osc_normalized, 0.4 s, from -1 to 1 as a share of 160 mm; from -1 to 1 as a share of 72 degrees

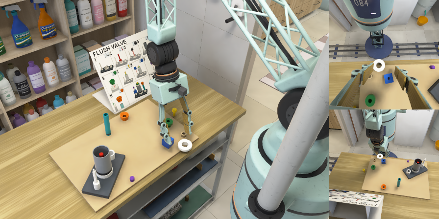R 420 72 93, -32 2 -95, 16 99 -3, 83. Camera -122 676 946, 53 -52 -67, -68 -74 3

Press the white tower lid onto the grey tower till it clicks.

[-0.057, -0.128, -0.106, 0.036, 0.017, 0.098, 0.05]
